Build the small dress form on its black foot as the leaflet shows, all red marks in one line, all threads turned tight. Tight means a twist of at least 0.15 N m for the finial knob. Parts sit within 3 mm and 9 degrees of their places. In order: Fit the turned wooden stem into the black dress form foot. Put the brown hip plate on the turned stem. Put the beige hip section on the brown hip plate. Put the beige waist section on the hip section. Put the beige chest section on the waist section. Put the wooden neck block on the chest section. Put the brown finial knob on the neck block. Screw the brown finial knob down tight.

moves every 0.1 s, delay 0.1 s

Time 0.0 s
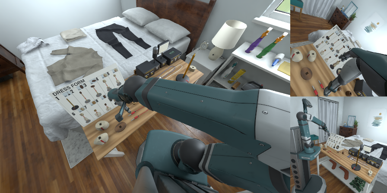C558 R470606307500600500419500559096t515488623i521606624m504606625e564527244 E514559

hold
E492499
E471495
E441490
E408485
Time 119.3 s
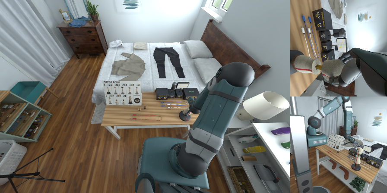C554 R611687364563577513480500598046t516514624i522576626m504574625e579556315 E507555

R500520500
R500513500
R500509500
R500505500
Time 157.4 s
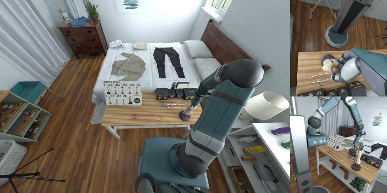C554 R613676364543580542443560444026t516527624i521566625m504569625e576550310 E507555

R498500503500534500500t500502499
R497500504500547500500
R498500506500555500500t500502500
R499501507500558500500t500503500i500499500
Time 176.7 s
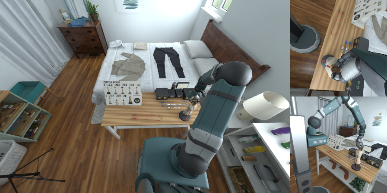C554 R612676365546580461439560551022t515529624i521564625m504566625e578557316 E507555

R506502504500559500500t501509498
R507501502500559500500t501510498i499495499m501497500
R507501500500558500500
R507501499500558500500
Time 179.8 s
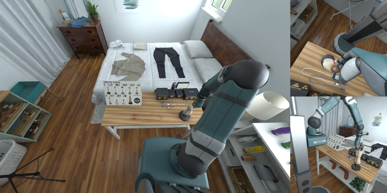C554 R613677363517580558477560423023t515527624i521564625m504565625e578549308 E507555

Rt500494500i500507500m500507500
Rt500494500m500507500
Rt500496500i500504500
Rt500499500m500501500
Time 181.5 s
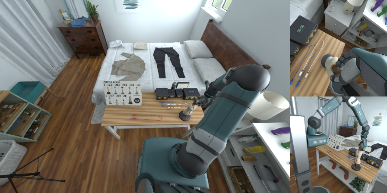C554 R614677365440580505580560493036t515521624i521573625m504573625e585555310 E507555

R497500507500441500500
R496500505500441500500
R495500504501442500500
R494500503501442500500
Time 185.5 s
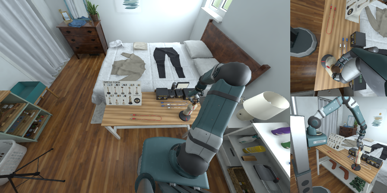C554 R612677365539580454448560561022t513529624i521564625m504566625e578558317 E507555

R505501503501558500500i500496499
R506501502501559500500t503511498
R506501501500559500500
R506501499500558500500
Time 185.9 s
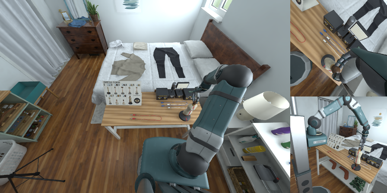C554 R612677366497580440504560580021t512529624i521564625m504565624e581560317 E507555

R506501498500558500500t504509498
R505501497500559500500i499498500m500499500
R504501495501559500500t504508498
R504501494501559500500t504507498
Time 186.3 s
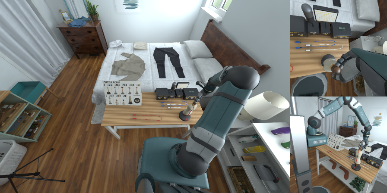C554 R613677366449580468568560542021t512529624i521565625m504565625e585558313 E507555

R502502494500559500500i500498499m500499500
R501502494500558500500t504505499
R499502494500558500500t504506499
R498501494500558500500t504509498i500496499
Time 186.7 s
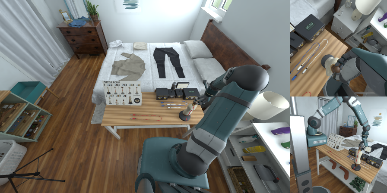C554 R614677365443580519576560476021t513529624i521565625m504565624e584554309 E507555

R496501495500559500500t503510498
R495501496500559500500i500495499m501498500
R494502497499558501500
R494502498499558501500
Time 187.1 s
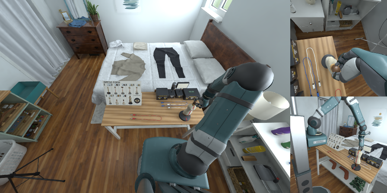C554 R614677364476580555531560427021t514530624i521565625m504566625e581550308 E507555

R494502499500554500500
R494502500500548500500
R496501501500531500500t502508498i499496499m500498500
R499501501500513500500
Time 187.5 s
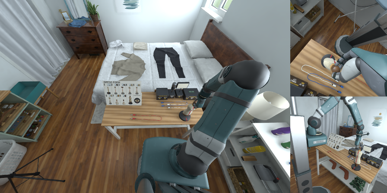C554 R613677364516580558479560423021t514530624i521565625m505566625e578549308 E507555

Rt501507498i500497499
hold
Rt501505499i500498500m500499500
Rt501502500i500499500
Rt500499500i499501500m500501500
Rt500497500i500503500m500503500
Rt500496500i500505500m500505500
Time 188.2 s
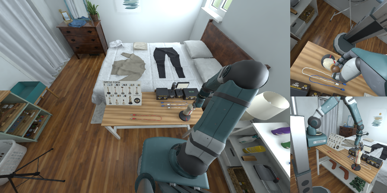C554 R613677364517580558477560423023t514528624i521566625m504566625e578549308 E507555

Rt501492500i500507500m500509500
Ri500505500
Rm500503500
hold
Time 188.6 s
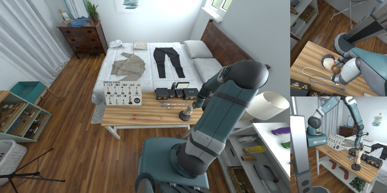C554 R613677364517580558478560423037t514521624i521573625m504574625e578550308 E507555

Rt501500500
R500500500500499500500
R501501500501488499500
R503502500503472497500
R504502500505458495500
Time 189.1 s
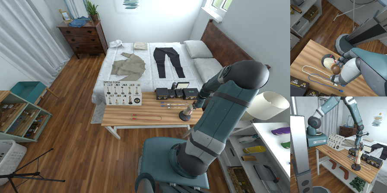C554 R613677364506578562494562422038t515520624i521573625m504574625e578549307 E507555

R505501500505450493500
R504502501504446491500m500500501
R504502503503445489500m500501501
R503502504502445488500
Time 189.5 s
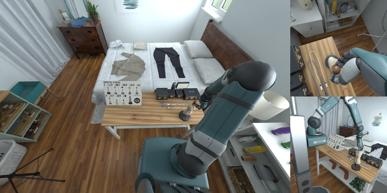C554 R613678364469577556556563445037t515521624i521573625m504571624e581549306 E507555

R502502506501445486500m500503502
R501502506500445485500m500504502
R500501506499446484500m500505502
R498500506498446483500m500506502
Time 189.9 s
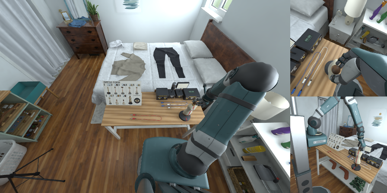C554 R613678364453586522588547507037t515520624i521573625m504571625e582549305 E507555

R496500506497446482500
R495499505497447481500m501500500
R494499504496447480500m500498499
R494499503495448479500
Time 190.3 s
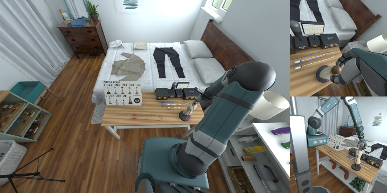C554 R613678365471595490572528563039t515520624i521573625m504575626e580549306 E507555

R494500502495449478500
R494500501495453479500
R494501499495459481500
R496501499497474487500
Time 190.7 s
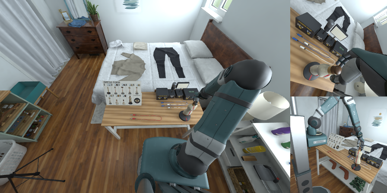C554 R612678365515596477520520596038t515521624i521573625m504573625e577548307 E507555

hold
R500500501500498499500
hold
hold
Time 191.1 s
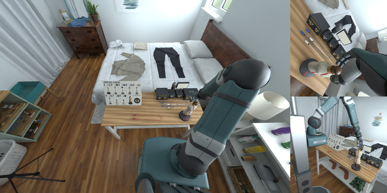C554 R612679365527594479506520598038t515521624i521573625m504573625e576548307 E507555

hold
Rt500501500
R501500499t500506500i500497500m500498500
Rt500502500i500499500m500499500
Rt500505499i500496499m500498499
Rt500498500i500500501m500499500
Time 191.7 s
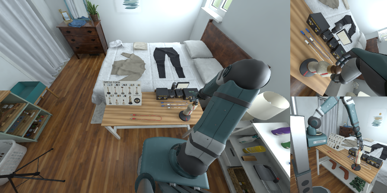C554 R612679365526594479506520598031t515525624i521570625m504572625e576548307 E507555

Ri500500501
Rt500503501i500496501m500495501
Rt500510500i500486499m500489500
Rt500511500i500487499m500488500
Rt500507500i500493500m500494500
R500501500t500502499i500497499m500500499
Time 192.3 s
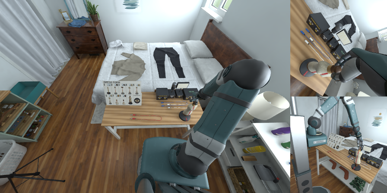C554 R612678365527594479506520598020t515528625i521564626m504563626e576548307 E507555

Rt501511496i499492497m500498498
Rt502520493i499486495m501495497
Rt502525491i499483493m501493497
Ri499483494
hold
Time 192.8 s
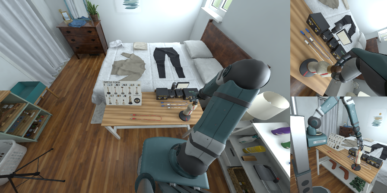C554 R612679365526594479506520598018t515529624i521562625m504562625e576548307 E507555

hold
R501501500500501501500
R501502500500503502500
R502502500500511506500
R503502500501520510500
R504502500502525512500
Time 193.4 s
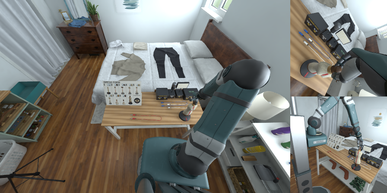C554 R612679365521595478513520597018t514529624i521562625m504561625e577548307 E507555

R504501499503526512500t506524492m500494498
R504502499504526511500
R503502498505527511500
R503502498505527511500
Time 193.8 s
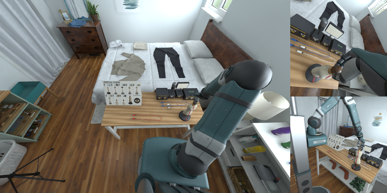C554 R613679365497598480543519588018t513528624i521560625m504561624e578549307 E507555

R502502498506527510500t507525491i500486495
R501502497508527509500
R501502497509526509500
R500502497509525509500
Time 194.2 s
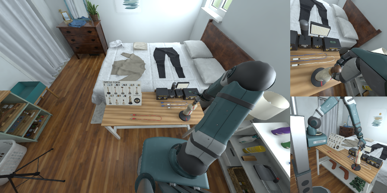C554 R613679365477597498574519564018t514528624i522560625m504561623e580548305 E507555

R500502498509523508500
R499502499506515505500
R498502500502506503500m500495500
hold
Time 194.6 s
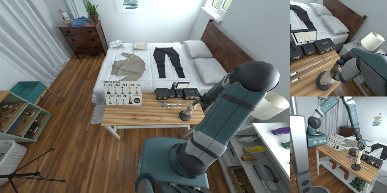C554 R614679364471594515587519546018t515528624i522560625m504561623e580548304 E507555

hold
R500500500500500500500
hold
hold
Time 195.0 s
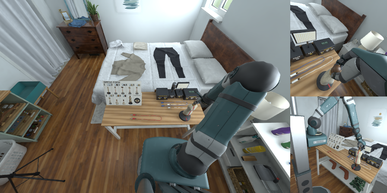C554 R614679364471594515587519546018t516528624i522560625m504561623e581548304 E507555

hold
Rt504523492i498488495m500497500
R498501501t502511497i499494498m500498500
R497501502500501502500t500499500i500501500m500501500
R497501502t500497500i501503500m500503500
Rt500496500i500504500m500505501
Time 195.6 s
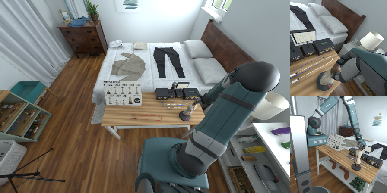C554 R614679364471594516587519546019t516527625i522561626m504561623e580548304 E507555

R498501501t500491500i500513500m500512502
Rt500494500i499511500m500511502
Rt500497500i499507500m500506501
hold
